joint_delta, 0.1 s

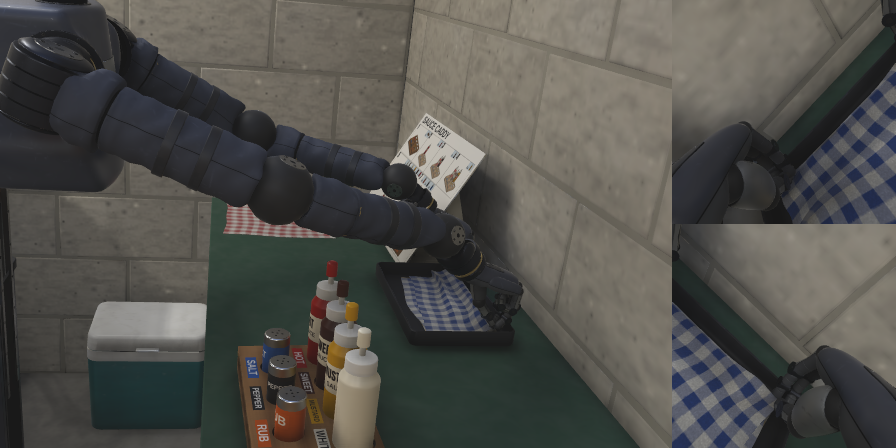R joints 69 8 -87 33 58 -28 28, 783 -100 37, 17 4 -98, 96 21 17, 0, tips 15 46 121, 23 56 124, 6 51 123, -11 43 56, -22 42 51. L joints 60 10 -57 38 33 -37 19, 780 133 35, 18 3 -98, -96 20 -17, 0, tips 14 -50 121, 21 -56 125, 4 -53 123, -13 -51 122, -28 -53 109. Torso joints 784. Base. Camera 300 -1231 605, 15 93 -33, 99 -13 9

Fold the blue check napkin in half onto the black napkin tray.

R499501500501499500501500t501501500i500498500m501503500r500500503l500499502 L500500500501499500501500t501502500i500504498m501498500r500496500l500496500 B500500500
